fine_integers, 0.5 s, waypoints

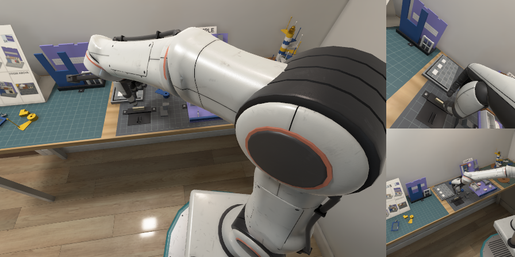R 473 438 85, 0 -1 -100, 97 24 -1, 3, tips 21 48 177, 23 84 178, 9 62 106, -14 57 94, -30 56 85. Base. Camera 12 164 581, 56 5 -83, 9 -100 0
47259,43766,8529,19330,24686,-198,342,2106,4828,17684,2262,8381,17800,906,6218,10571,-1406,5723,9364,-3018,5555,8464,0,0,0

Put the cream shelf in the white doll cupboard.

47780,43881,2936,19610,24534,46,376,2069,4817,17631,2248,8438,17812,901,6221,10605,-1410,5728,9410,-2988,5558,8505,1,10,0
